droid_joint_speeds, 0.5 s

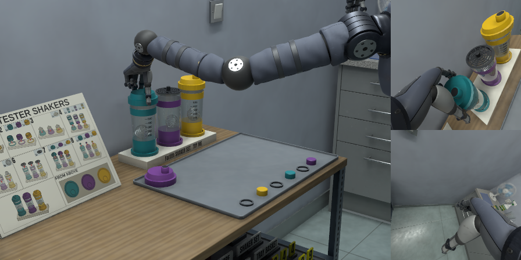R joints 100 19 -71 88 -116 98 -117, 589 -31 449, 0 0 -100, 100 0 0, 96, tips 15 -12 123, 21 106 124, 4 106 125, -13 107 122, -28 104 102. L joints 29 66 11 48 66 -73 -36, 464 752 219, 0 0 -100, -99 -15 0, 96, tips 15 12 123, 24 -107 124, 6 -106 125, -10 -41 64, -21 -39 58. Torso joints 779. Base. Camera -1439 1007 738, 93 -21 -31, -22 -98 0

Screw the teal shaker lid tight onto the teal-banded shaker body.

[0.00, 0.00, 0.00, 0.00, 0.00, 0.00, 0.00, 0.00, 0.000, 0.000, 0.000, 0.000, 0.000, 0.000, 0.000, 0.000, 0.000, 0.000, 0.000, 0.000, 0.000, 0.000, 0.000, 0.00, 0.00, 0.00, 0.00, 0.00, 0.00, 0.00, 0.20, 0.000, -0.020, 0.002, -0.001, 0.019, 0.004, 0.001, 0.023, 0.001, 0.000, 0.002, 0.002, 0.000, 0.000, 0.002, 0.000, 0.000, 0.000, 0.000]
